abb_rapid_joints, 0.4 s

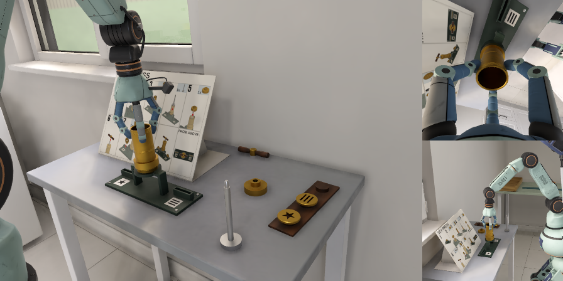R joints -14 19 107 -3 46 -148, 438 113 169, 1 0 -100, -96 27 -1, 45, tips 0 -31 146, 26 15 146, -26 16 146. Torso joints 269. Base. Camera -165 -443 470, 79 47 -39, 48 -88 -8
MoveAbsJ [-14.5,18.6,107.2,-3.4,46.0,-147.7], vmax, fine, tool0;
g_MoveTo 45.2;
Set_thumb [0.0,-31.3,146.2];
Set_index [26.1,15.5,145.9];
Set_middle [-25.8,15.7,146.1];
Set_torso [269.4];
Set_base [0.0,0.0,0.0];

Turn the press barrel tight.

MoveAbsJ [-14.4,18.5,107.4,-3.1,45.9,-100.3], vmax, fine, tool0;
g_MoveTo 30.7;
Set_thumb [0.0,-9.3,137.8];
Set_index [1.7,0.7,133.5];
Set_middle [-0.7,-0.3,132.7];
